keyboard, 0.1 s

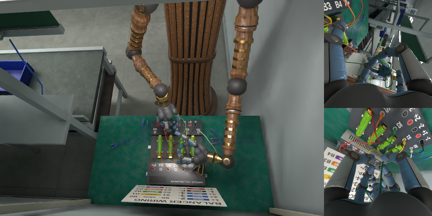R -71 1236 394, 13 85 -50, 98 -18 -5, 34, tips 0 -27 179, 27 0 178, 0 27 179, -27 0 179. L -25 1190 243, -93 21 30, -37 -54 -76, 4, tips 0 11 162, 116 0 177, 1 -12 162, -116 0 177. Base. Camera 1466, -9 92 39, 99 10 0

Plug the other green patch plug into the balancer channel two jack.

R> a3 r8 s9 k2 q3 j1 x1 L> a4 f6 x4
